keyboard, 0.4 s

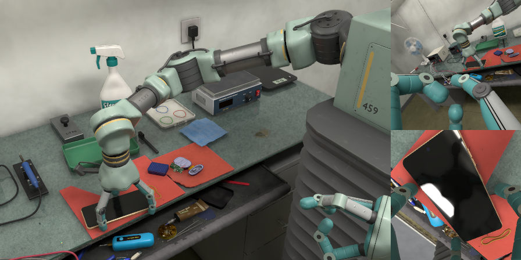R -177 689 699, 0 100 0, 55 0 84, 121, tips 0 -68 147, 59 34 147, -59 34 147. L 177 435 446, -85 7 52, 52 -4 86, 9, tips 0 0 147, 16 -10 108, -16 -9 108. Camera 705, 0 55 83, 100 0 0

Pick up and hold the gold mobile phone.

R> d8 r1 s9 q5 x14 thumb 0 4 0 index -4 -3 0 middle 6 -4 0
